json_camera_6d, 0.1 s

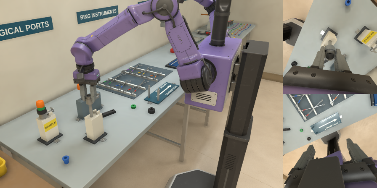R 157 -397 1288, 0 88 47, 74 -31 59, 94. L -218 16 959, 0 89 46, -98 -8 16, 29. Base. Camera 671, 0 -89 -47
{"right": {"position": [0.157, -0.397, 1.288], "rotation": [-0.671, -0.346, 0.655, 0.741, -0.315, 0.593], "gripper": 0.094}, "left": {"position": [-0.218, 0.016, 0.959], "rotation": [-0.179, 0.457, -0.871, -0.984, -0.082, 0.160], "gripper": 0.029}, "base": [0.000, 0.000, 0.000]}

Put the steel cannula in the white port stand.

{"right": {"position": [0.157, -0.397, 1.288], "rotation": [-0.671, -0.346, 0.656, 0.741, -0.315, 0.593], "gripper": 0.094}, "left": {"position": [-0.218, 0.057, 0.981], "rotation": [-0.180, 0.457, -0.871, -0.984, -0.081, 0.160], "gripper": 0.019}, "base": [0.000, 0.000, 0.001]}
